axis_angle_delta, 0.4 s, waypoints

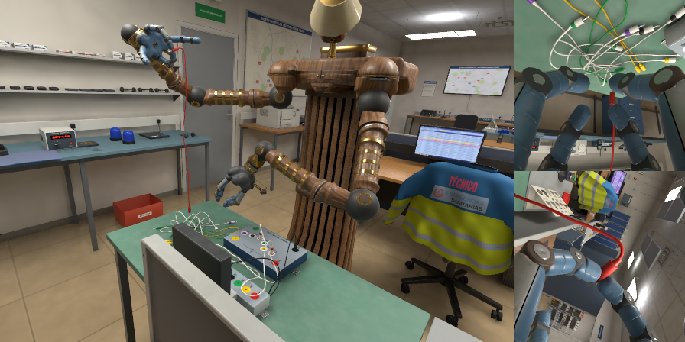R 666 -296 770, -12 96 -24, 40 27 88, 4, tips 0 -12 162, 116 0 177, -1 12 163, -116 0 177. L 529 -160 185, 33 -48 -81, 26 87 -42, 38, tips 0 29 179, 29 0 179, 0 -29 179, -28 0 179. Base. Camera 1219 665 661, -70 -65 -30, -69 72 5

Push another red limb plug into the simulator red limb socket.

right position: 0.0 -0.1 -0.3; rotation: -0.93 0.23 0.28 0.2; gripper: 0.0; thumb: 0.0 1.4 -1.2; middle: 0.1 -2.2 -1.9; ring: 0.0 0.0 0.0
left position: 0.1 -0.1 0.0; gripper: 3.8; thumb: 0.0 0.0 0.1; index: 0.0 0.0 0.0; middle: 0.0 0.0 0.0; ring: 0.0 0.0 0.0
base: 0.0 0.0 0.0
